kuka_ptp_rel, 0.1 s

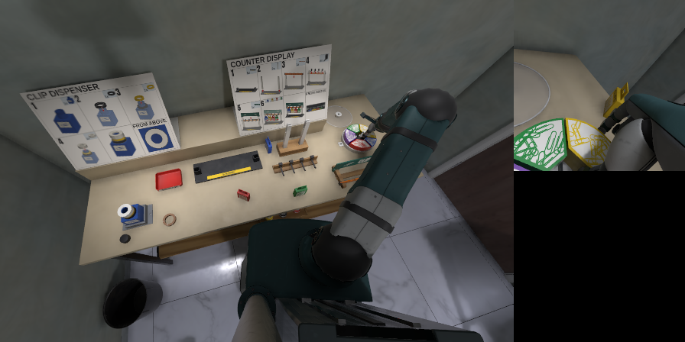R joints 32 60 82 1 17, 652 -343 39, 12 13 -98, 70 -72 -1, 31, tips 14 15 124, 15 77 126, 7 45 63. Torso joints 672. Base. Head 2 62. Camera 5 175 804, 47 2 -88, 4 -100 0

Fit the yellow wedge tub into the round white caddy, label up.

PTP_REL {A1 0.01, A2 -0.13, A3 0.05, A4 0.09, A5 -0.01}
GRIP(34.9)
SET_thumb({thumb_x 0.0, thumb_y -2.5, thumb_z -0.1})
SET_index({index_x 0.1, index_y 2.5, index_z -0.1})
